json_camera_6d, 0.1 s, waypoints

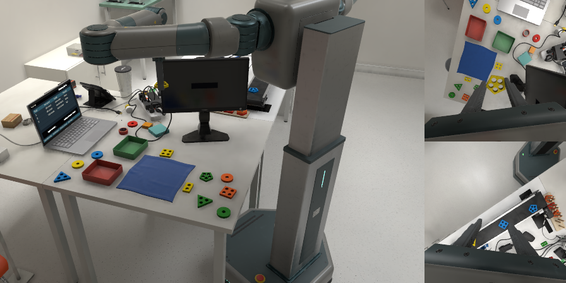R 417 -600 2053, 0 84 54, -87 27 -41, 77. L -205 -228 1478, 0 84 54, -16 -54 83, 53. Base. Camera 970, 0 -84 -54
{"right": {"position": [0.417, -0.600, 2.053], "rotation": [0.493, 0.472, -0.730, -0.870, 0.269, -0.413], "gripper": 0.077}, "left": {"position": [-0.205, -0.228, 1.478], "rotation": [-0.987, 0.089, -0.136, -0.163, -0.537, 0.828], "gripper": 0.053}, "base": [0.000, 0.000, 0.000]}

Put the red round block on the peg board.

{"right": {"position": [0.417, -0.600, 2.053], "rotation": [0.493, 0.473, -0.730, -0.870, 0.270, -0.413], "gripper": 0.077}, "left": {"position": [-0.205, -0.229, 1.477], "rotation": [-0.987, 0.089, -0.137, -0.163, -0.537, 0.828], "gripper": 0.043}, "base": [-0.002, 0.000, 0.039]}
